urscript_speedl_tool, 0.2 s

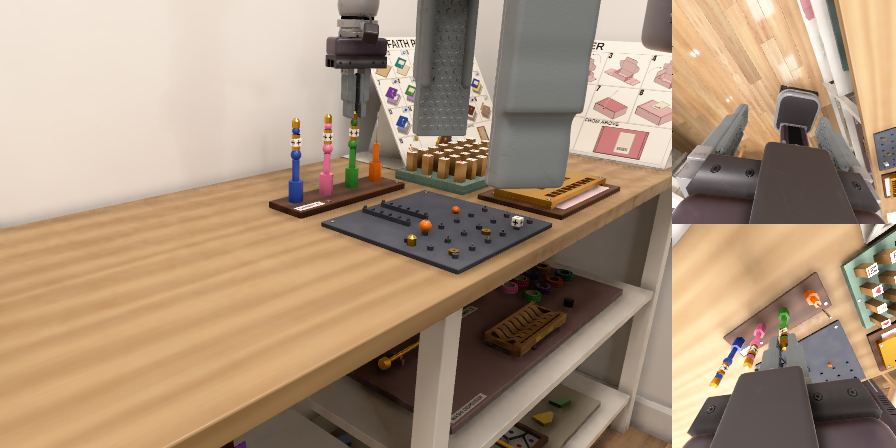R 36 159 1058, 0 100 -1, 92 1 38, 12. L 66 49 273, 0 100 0, -15 0 99, 94. Base. Camera 303, 1 33 94, 100 -3 0

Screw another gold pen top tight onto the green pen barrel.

speedl(in_tool([0.002, -0.005, 0.000, -0.02, 0.03, 2.05]), a=5) # right
rq_move(234) # right
speedl(in_tool([0.000, 0.000, 0.000, 0.00, 0.00, 0.00]), a=5) # left
rq_move(0) # left
set_base([0.000, 0.000, 0.00])
